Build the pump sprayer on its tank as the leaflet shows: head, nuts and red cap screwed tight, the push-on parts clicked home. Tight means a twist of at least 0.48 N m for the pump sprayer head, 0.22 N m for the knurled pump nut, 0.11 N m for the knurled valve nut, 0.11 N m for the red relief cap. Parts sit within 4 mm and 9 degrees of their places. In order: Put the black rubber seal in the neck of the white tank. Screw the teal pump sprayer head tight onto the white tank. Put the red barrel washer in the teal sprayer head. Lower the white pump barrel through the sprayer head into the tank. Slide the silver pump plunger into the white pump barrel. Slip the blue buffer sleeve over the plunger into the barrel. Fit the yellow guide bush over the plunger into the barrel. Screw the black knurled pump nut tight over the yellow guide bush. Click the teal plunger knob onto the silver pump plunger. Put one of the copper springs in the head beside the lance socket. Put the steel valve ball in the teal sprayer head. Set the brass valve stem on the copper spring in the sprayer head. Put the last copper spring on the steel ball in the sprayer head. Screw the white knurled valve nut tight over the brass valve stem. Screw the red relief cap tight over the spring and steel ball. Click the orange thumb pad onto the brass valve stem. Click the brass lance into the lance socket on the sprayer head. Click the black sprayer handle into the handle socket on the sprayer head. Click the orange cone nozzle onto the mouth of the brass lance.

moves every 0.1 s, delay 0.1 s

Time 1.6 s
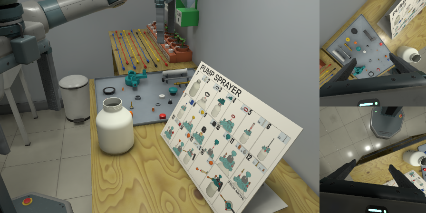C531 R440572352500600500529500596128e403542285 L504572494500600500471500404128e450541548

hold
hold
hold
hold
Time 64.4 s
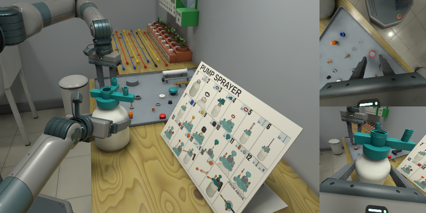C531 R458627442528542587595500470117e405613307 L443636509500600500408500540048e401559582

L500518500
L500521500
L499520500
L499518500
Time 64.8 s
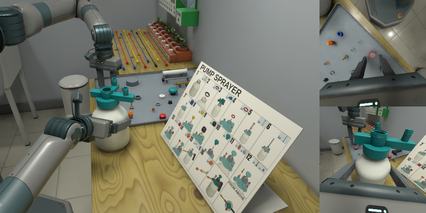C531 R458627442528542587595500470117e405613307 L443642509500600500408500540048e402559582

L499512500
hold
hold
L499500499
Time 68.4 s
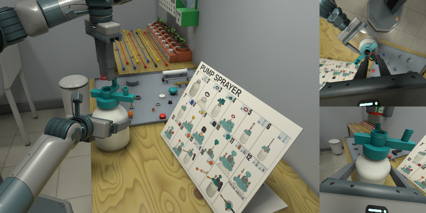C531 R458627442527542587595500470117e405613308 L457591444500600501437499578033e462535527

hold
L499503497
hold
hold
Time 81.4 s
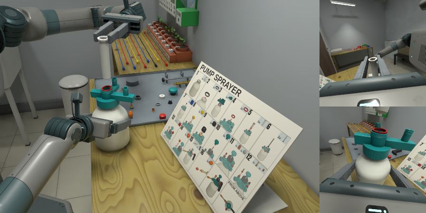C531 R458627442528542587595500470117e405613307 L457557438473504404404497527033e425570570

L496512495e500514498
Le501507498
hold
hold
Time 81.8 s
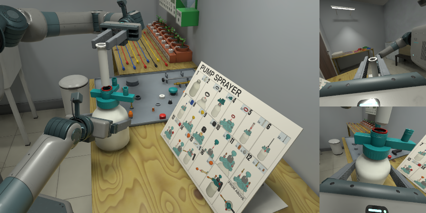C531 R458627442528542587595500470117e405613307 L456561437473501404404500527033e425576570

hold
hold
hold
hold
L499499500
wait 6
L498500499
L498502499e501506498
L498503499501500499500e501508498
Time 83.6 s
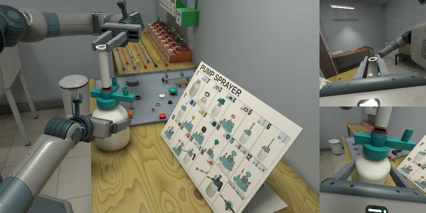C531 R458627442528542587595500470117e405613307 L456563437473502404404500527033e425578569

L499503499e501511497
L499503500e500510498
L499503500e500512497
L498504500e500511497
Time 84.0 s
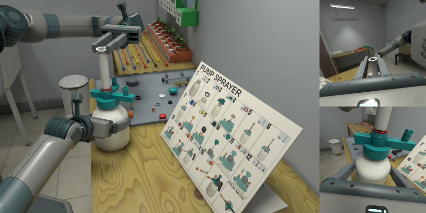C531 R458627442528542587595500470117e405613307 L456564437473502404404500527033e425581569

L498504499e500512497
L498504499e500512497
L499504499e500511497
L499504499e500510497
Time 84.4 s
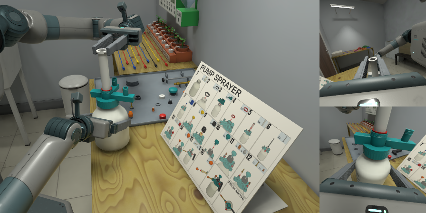C531 R458627442528542587595500470117e405613307 L456565437473502404404500527033e425584568

Le500507498
hold
hold
hold
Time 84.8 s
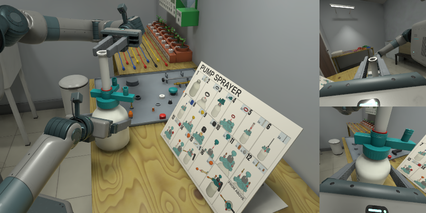C531 R458627442528542587595500470117e405613307 L456567437473502404404500527033e424586568

L498509499e499511497
L498520499e495522496
L498531499e493533492
L498537500e489543489
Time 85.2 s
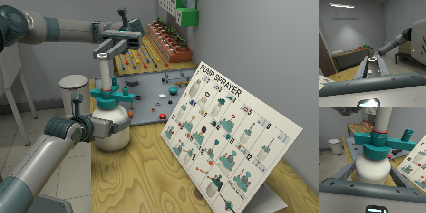C531 R458627442528542587595500470117e405613307 L456570437473502404404500527033e424588567

L498539500e488545488
L499541500e487539490
L499541500500500501500e488530492
L499539500
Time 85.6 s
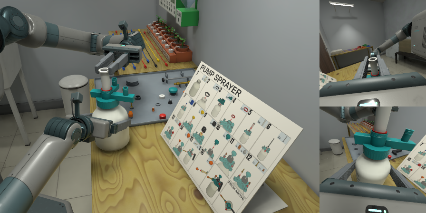C531 R458627442528542587595500470117e405613307 L456582437473501404404500527033e420600564

L498532499
L498524499
hold
hold
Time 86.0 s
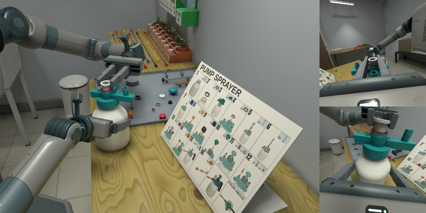C531 R458627442528542587595500470117e405613307 L456592437473501404404499527033e417606563

hold
hold
hold
L499499499500500499514
L499499499500500499512
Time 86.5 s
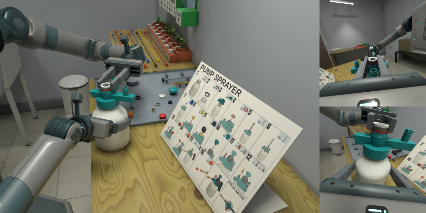C531 R458627442528542587595500470117e405613307 L456593437473501404404499527033e417607563

hold
L498499500500500500500
hold
hold
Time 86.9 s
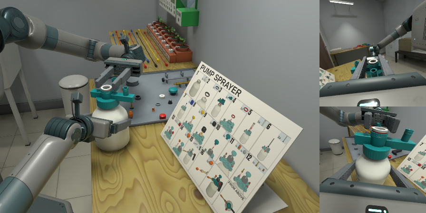C531 R458627442528542587595500470117e405613307 L456593437473501404404500527045e417607563

hold
L499499499
hold
hold
hold
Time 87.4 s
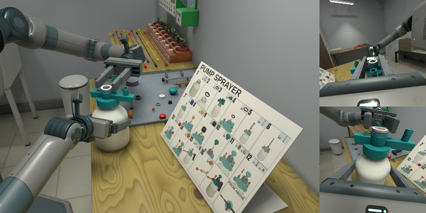C531 R458627442528542587595500470117e405613307 L456593437473501404404500527045e416607563

L499489501501500500500
L502480504503500502497
L512477519510499507500
L524483536519498514500e511446520
L534494552527497520500e510436522
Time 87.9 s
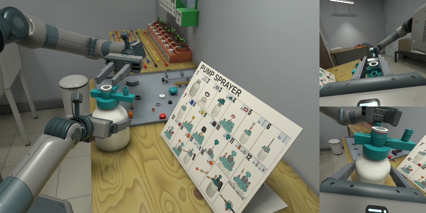C531 R458627442528542587595500470117e405613308 L457589438473504404404497527042e418603564

L540503562532495523497
L543509567534493525500
L544513569535490524500
L544516570535488524500
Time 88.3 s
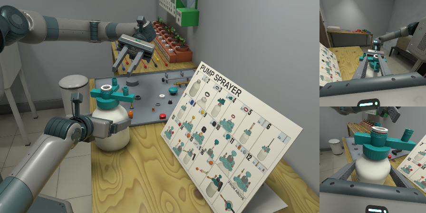C531 R458627442528542587595500469117e405613307 L469589455473526407407469518039e421585570

L544517570536486523497
L544518571536483522500
L545517571536482521500
L545517571535479519500
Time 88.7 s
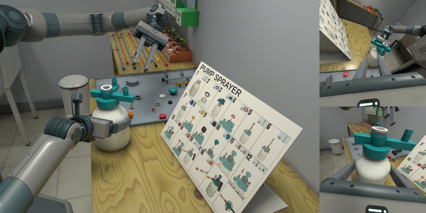C531 R458627442528542587595500470117e405613307 L483594477475552418417445490036e425577569

L545517571535478518496
L545516571535476516500
L545516572534475514500
L545515572534473512500e529480480
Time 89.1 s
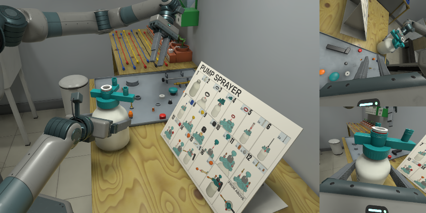C531 R458627442528542587595500470117e405613307 L497599499479574436435440452032e433574565

L545515572534472510496e530475479
L545514573534471508500e528471479
L546513573533470506500e528473476
L545514573532469503500e529477475
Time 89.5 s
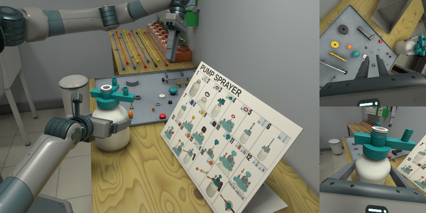C531 R458627442528542587595500470117e405613307 L511604521484590459461456419028e441568559

L545515572532469501497
L543519570531470499500
L541524566529471497500
L537533559526474496500
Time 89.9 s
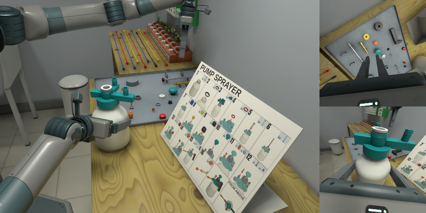C531 R458627442528542587595500470117e405613307 L525609543489598484492484402025e449561551

L532541551522478495500
L524549539517483495500
L517553528513488496500
L510548516
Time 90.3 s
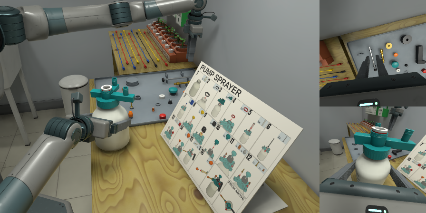C531 R458627442528542587595500470117e405613307 L536620560494600505518506402025e456562543

L506540507505497498500
L502525502
L500513500
hold
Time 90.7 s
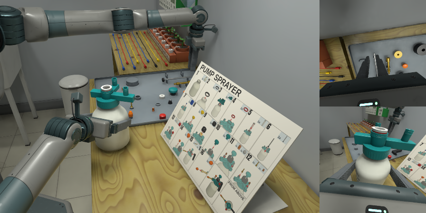C531 R458627442527542587595500470117e405613307 L538634564495599512524513404025e458568539

hold
hold
hold
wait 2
L498498498
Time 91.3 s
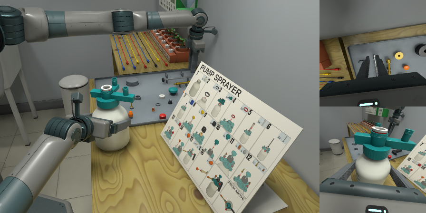C531 R458627442528542587595500470117e405613307 L539635564496599512524513404025e458568539

hold
L497498498
hold
hold
hold
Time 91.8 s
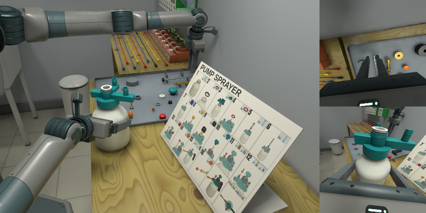C531 R458627442528542587595500470117e405613307 L539635564496599512524513404025e457569540

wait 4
L498505499
L499511498501501499500
L499518497
L499520498
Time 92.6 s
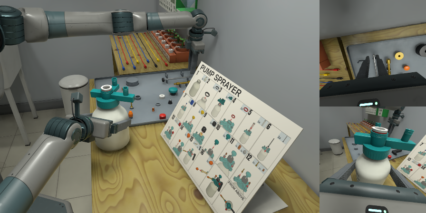C531 R458627442528542587595500470117e405613307 L539637564496599513524513404025e457569540

L498520498
L498517499
L498512499
hold
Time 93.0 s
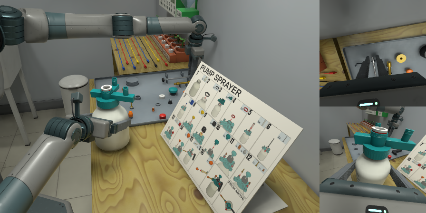C531 R458627442528542587595500470117e405613307 L539644563496599513523513404025e457573539

L498502499
hold
L498499499500500500476
L498498499
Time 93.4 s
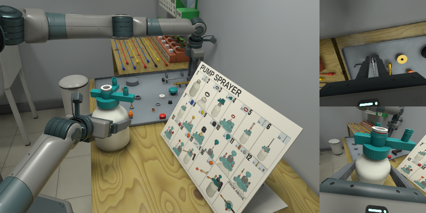C531 R458627442528542587595500470117e405613307 L539645563496599513523513404020e457574539

hold
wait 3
L498487498
L498473498
L497453496499501500500e501477505
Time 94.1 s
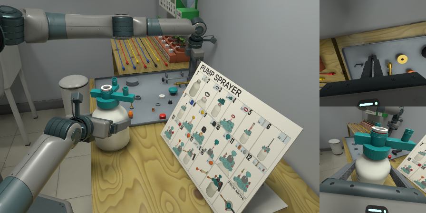C531 R458627442528542587595500470117e405613307 L539645564496599513523514404007e457573539

L495437495498502501500
L491426491497505503500
L488420485495508505500
L483420477493512507500
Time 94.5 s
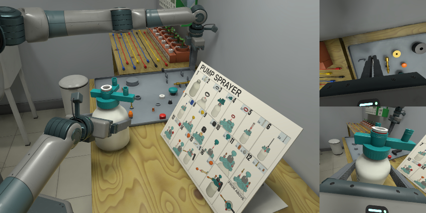C531 R458627442528542587595500470117e405613307 L538629562496599512521512403007e456566542

L479424470491516508500
L476434467490517509500
L476446467489518509500e504475491
L477455467489518508500e503471494
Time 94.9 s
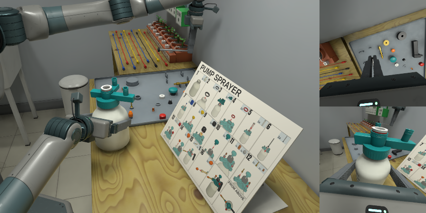C531 R458627442528542587595500470117e405613307 L533606555490599505507506400007e456556542

L476460464488519508500e499464497
L473463461486520508500e496460500
L470464458483522509500e493458498
L465465451479525509500e493457499
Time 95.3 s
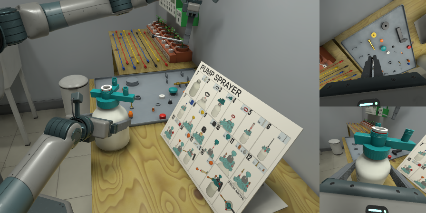C531 R458627442528542587595500470117e405613307 L527593545482598496487494401007e456546542

L459464443475530510500e491459498
L454465434470533509500e490464501
L450468429466535508500e490472503
L449471426463535506500e491483506
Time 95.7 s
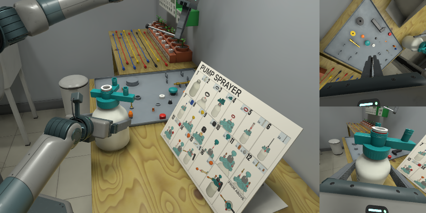C531 R458627442528542587595500470117e405613307 L516583529469593481460470413007e452534543

L449473425461535505500e492496507
L449473425459533503500e495506509
L449473425457532501500e497514510
L449472425456530499500e496518511
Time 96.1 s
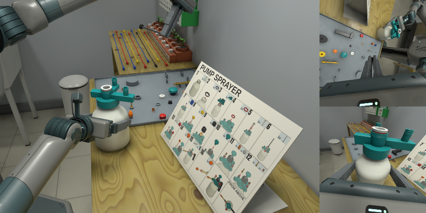C531 R458627442528542587595500470117e405613308 L501575507454580462437440451007e448530547

L449471425455528497500e497522511
L450471426454525496500e497522510
L451470426452522495500
L455473433455518494500e502534507
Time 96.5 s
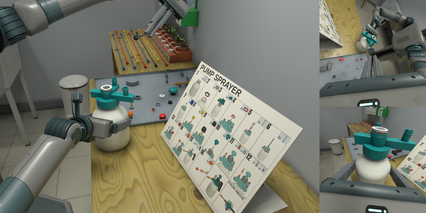C531 R458627442528542587595500470117e405613307 L486567484441560447428431503007e446535550

L461476442461514494500e506546504
L467479451466511495500e509554500
L470481456469508495500e509559498
L471482457469507495500e509562493
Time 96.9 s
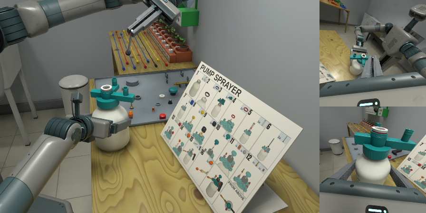C531 R458627442528542587595500470117e405613308 L474560465433539437428445543007e447546552

L470483456468506494500e508565490
L469483454466505493500e509566485
L467484450463504492500e508567481
L467488450463503492500e506568478
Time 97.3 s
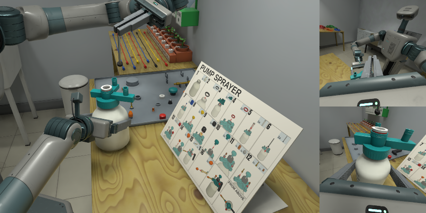C531 R458627442527542587595500470117e405613307 L465555452430522432429468563007e450564550

L472497460470501494500e503561479
L480504472479500496500e500552482
L489506485488500498500
L494504493
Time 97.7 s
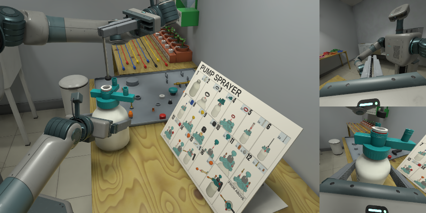C531 R458627442527542587595500470117e405613308 L456553439429504430430496571007e451583544

hold
hold
hold
hold
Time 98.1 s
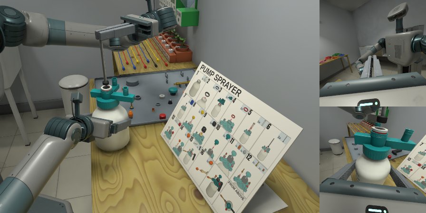C531 R458627442528542587595500470117e405613308 L455554437429500430430500571007e451587543

hold
hold
L499500500
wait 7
L499501499e500506497
L498502499e500509495
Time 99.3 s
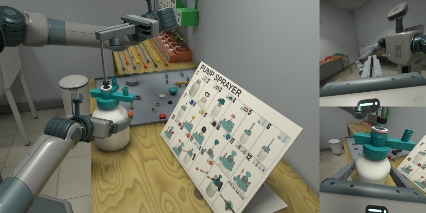C531 R458627442528542587595500470117e405613308 L455555437429501430430500571007e451587543

L498504499e500512494
L498504499e500513493
L499504499e500513493
L499503500e500513493
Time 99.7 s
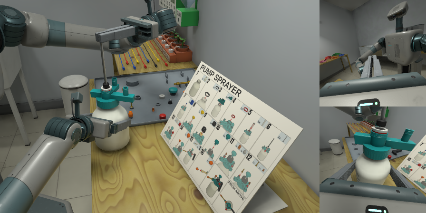C531 R458627442528542587595500470117e405613308 L455556437429501430430500571007e451590542

L499503499e500514492
L498503499e500513492
L498504499e500513492
L498504499e500513492
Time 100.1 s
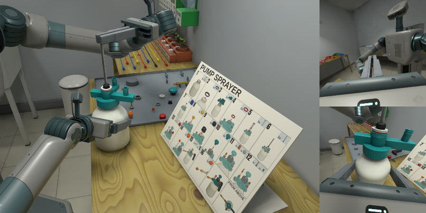C531 R458627442528542587595500470117e405613308 L456557437429500430430500571007e450594540

L499504499e500513492
L499504499e500513491
L499504499e500513491
L498503500e500511492
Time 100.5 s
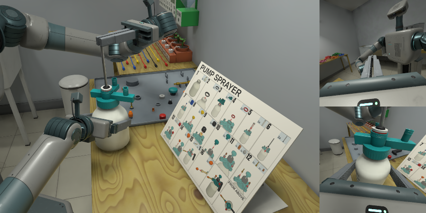C531 R458627442528542587595500470117e405613308 L456559437429500430430500571007e450597538

L498502500e500508494
Le500505496
hold
hold
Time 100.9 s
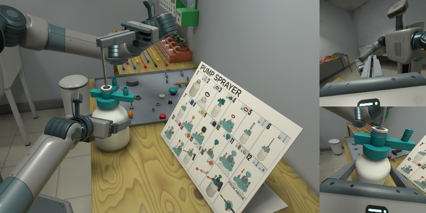C531 R458627442528542587595500470117e405613308 L455560437429500430430500571007e450600536

hold
L499508499
L499517499
L499526499
L498531499
